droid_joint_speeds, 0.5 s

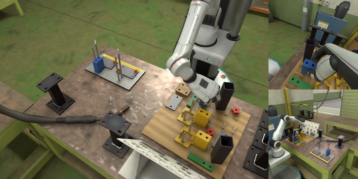R joints -7 31 96 15 87 -123, 515 201 114, -33 0 -94, -3 100 0, 30, tips 21 40 177, 34 91 178, 9 92 178, -15 61 79, -31 60 72. Torso joints 341. Base. Camera 1274 324 981, -52 -40 -76, -57 82 -5

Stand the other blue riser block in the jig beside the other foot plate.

[0.04, -0.04, 0.04, 0.03, -0.03, 0.06, 0.89, 0.000, 0.000, 0.000, 0.000, 0.000, 0.000, 0.000, 0.000, 0.000, 0.000, 0.000, 0.000, 0.000, 0.000, 0.000, 0.000, 0.000, 0.000, 0.000]
